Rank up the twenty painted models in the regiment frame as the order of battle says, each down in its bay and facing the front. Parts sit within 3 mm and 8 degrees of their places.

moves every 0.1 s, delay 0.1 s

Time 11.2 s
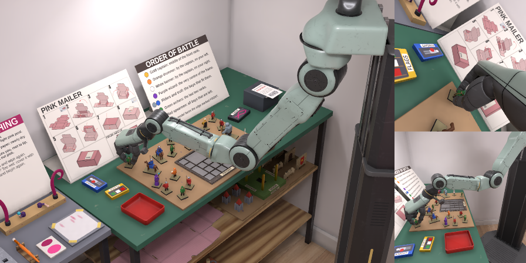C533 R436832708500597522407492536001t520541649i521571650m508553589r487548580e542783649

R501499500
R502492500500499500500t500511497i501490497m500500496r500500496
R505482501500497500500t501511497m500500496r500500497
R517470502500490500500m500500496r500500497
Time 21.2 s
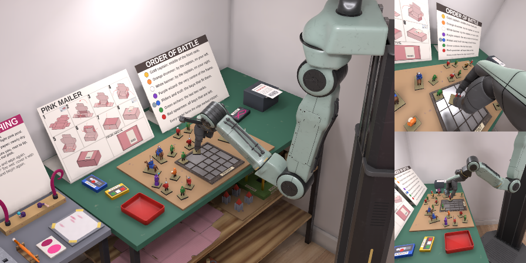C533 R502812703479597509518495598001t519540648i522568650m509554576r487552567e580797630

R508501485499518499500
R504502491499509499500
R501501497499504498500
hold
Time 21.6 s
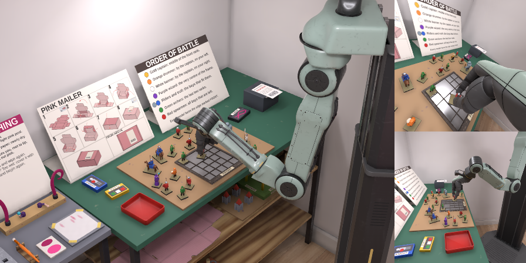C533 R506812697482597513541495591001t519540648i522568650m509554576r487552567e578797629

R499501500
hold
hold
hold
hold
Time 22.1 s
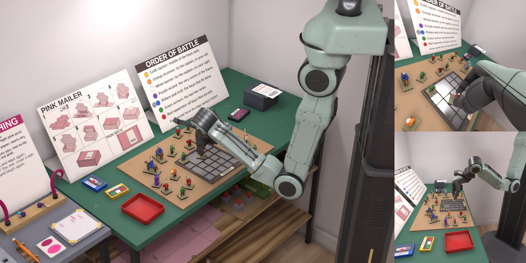C533 R506812697483598513541495591001t519540648i522568650m509554576r487552567e577797629

R500501500e503496499
Re504493498
Rt502510497i501492497e505490498
Re506488497
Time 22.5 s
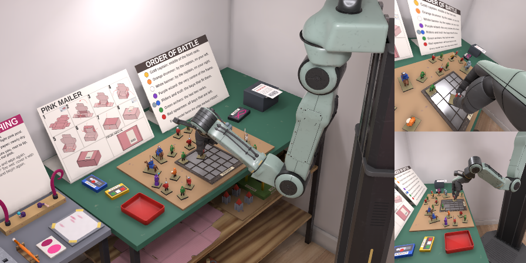C533 R505813697483598512541495591001t519540648i522568650m509554576r487552567e578795629

Re507485497
Re507484497
Re507482497
Re507481497
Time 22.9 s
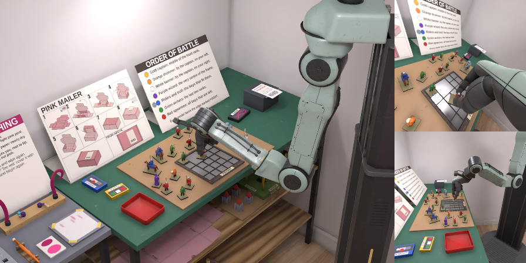C533 R505813697483598512541495591001t520541648i522569650m509554576r487552567e580789628

Re507480497
Re506480497
Re506480498
Re505481498
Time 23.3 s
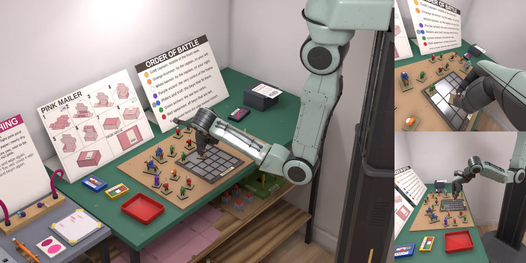C533 R506813697483598512541495591001t520541648i522569650m509554576r487552567e583780627

Re504482498
Re504484499
R500499500e503487499
Re502490499
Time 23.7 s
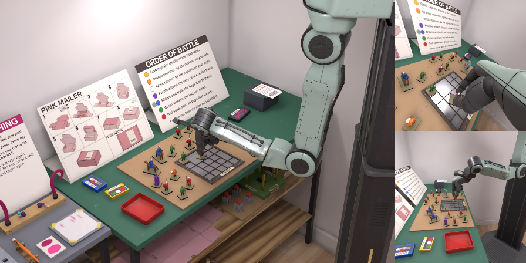C533 R506813697483598512541495591001t520541648i522569650m509554576r487552567e584772626

hold
Re501496499
hold
hold
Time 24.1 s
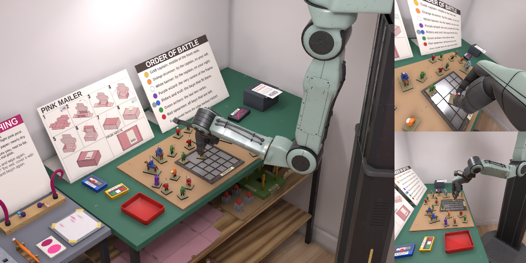C533 R505812697483598513541495591001t520541648i522569650m509554576r487552567e585769626

hold
hold
R502499496500504500500
R505500491500510500500
R509505485500517500500
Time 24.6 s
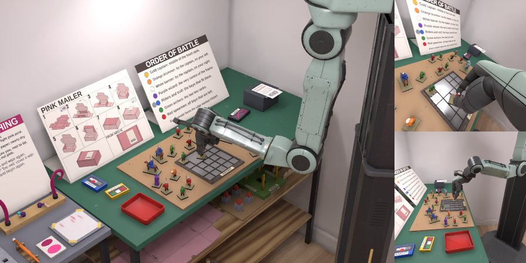C533 R506812697483598513543495590001t520541648i522569650m509554576r487552567e584769626

R512512480500523500500
R511520479499524500500
R509525483499521500500
R506522490500513500500
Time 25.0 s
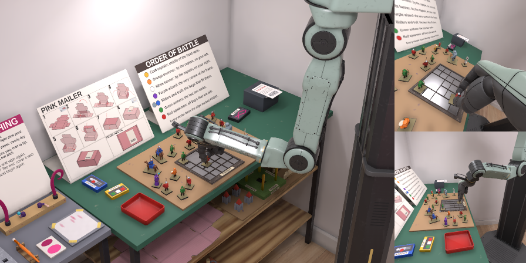C533 R511818689487598518568496573001t520541648i522569650m509554576r487552567e581769626

R503515495499505499500
R501506498499502500500
R501501500
hold
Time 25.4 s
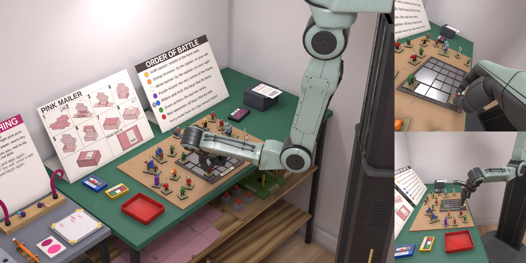C533 R512825686490598519577496564001t520541648i522569650m509554576r487552567e579769627

hold
R500503501500499499500
R501505501
R501506501500499500500
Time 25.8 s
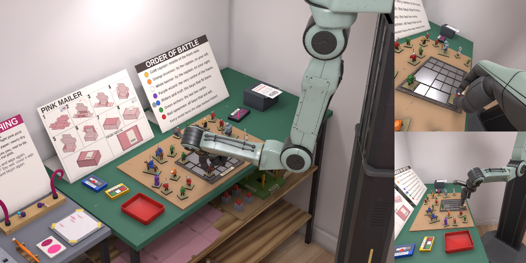C533 R512825686490598519577496564001t520541648i522569650m509554576r487552567e579769627

R500506501
hold
hold
hold
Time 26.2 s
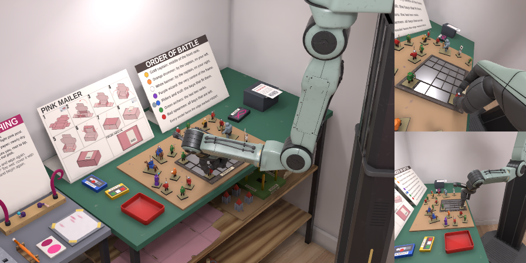C533 R513828687490598518576496565001t520541648i522569650m509554576r487552567e579769627

Rt501505499i501495499
R500500499500499500500t499500500i500499500
Rt500499500i500501500
hold
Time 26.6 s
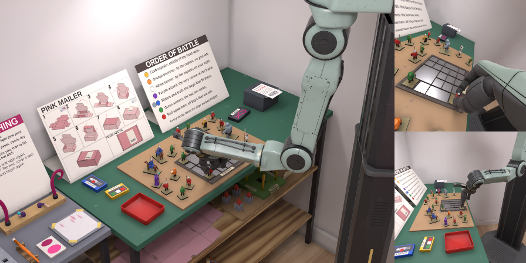C533 R513827687490598518576496565003t519540648i522570650m509554576r487552567e580769627

Rt500499500i500501500
Rt500499500i500501500
R500498501
R499491501t500497500i499503500
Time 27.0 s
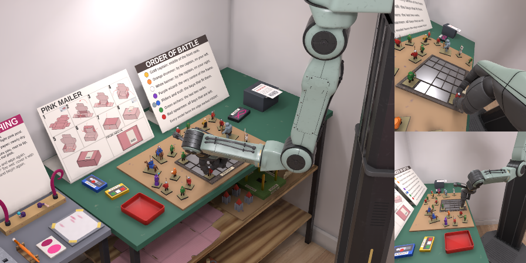C533 R512827687490598518576496565005t519539648i522571650m509554576r487552567e580769627

R496483503499498499500t500498500
R487475512498496498500t500499500i499504500m500499503r500498504
R478472523498493497500m500500505r500497507
R469481531497491496500i500502500m499499509r500497508
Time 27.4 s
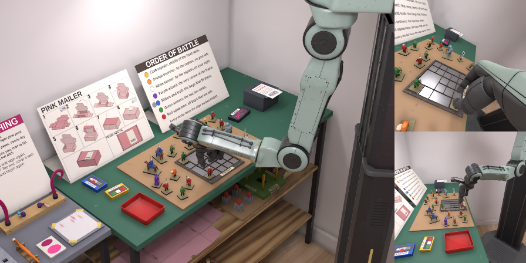C533 R509819690491598516573496569008t519537648i521574650m509553577r487551569e577768628

R464492536497489496500t500499501r500499507
R463497537497489496500m500501505r500499505
R463499537497489495500m500500503r500500504
R462500537498488495500m500500503
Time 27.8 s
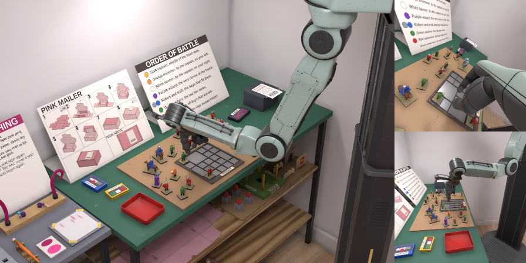C533 R494815706496599509560495580010t519536649i521576650m508553586r487548578e561764636

R463501536498488495500
R467507532498490496500m500500502
R474512526499492497500m500500502
R485514515500495499500
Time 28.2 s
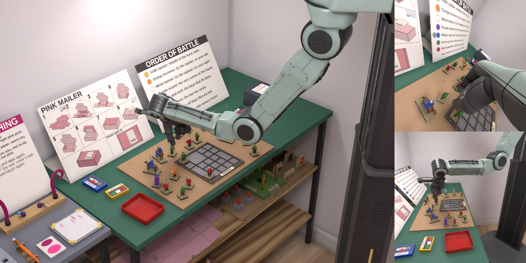C533 R479817721502600505546494588009t519536649i521576650m508553589r487549580e544755647

R494512506500497500500
R499507501
hold
R500501499
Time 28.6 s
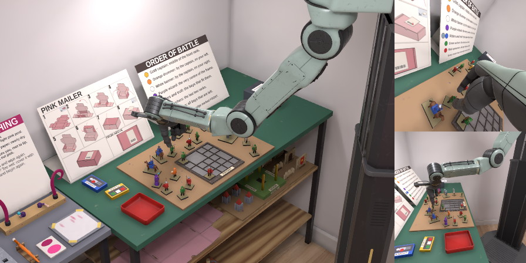C533 R476821724503600505543494590009t519536649i521576650m508553590r487549580e540752651

hold
hold
hold
R500505500
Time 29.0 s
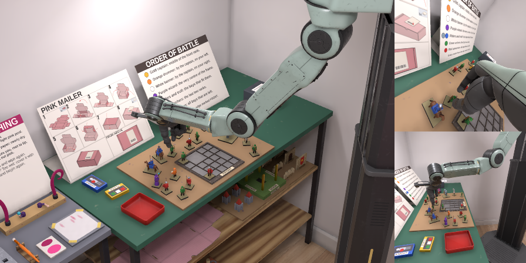C533 R476821724503600505543494590009t519536649i521576650m508553590r487549580e540752651

R500510500
R500512501
R500513501
R500510500500501501500
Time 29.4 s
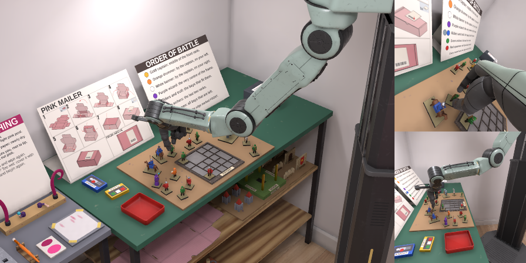C533 R476826724503600505543494590009t519536649i521576650m508553590r487549580e539751651

R500507499
R500503500
hold
hold
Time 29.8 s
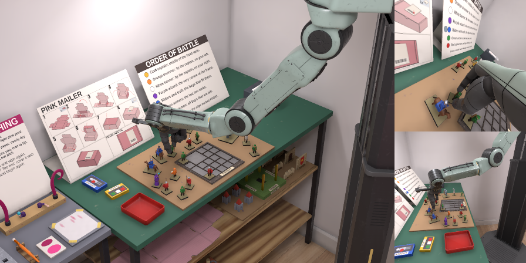C533 R476828724502600505544494590009t519536649i521576650m508553590r487549580e538751652

hold
Rt500505500i500496500
Rt500507500i500494500
Ri500494500
Rt500506500i501494500
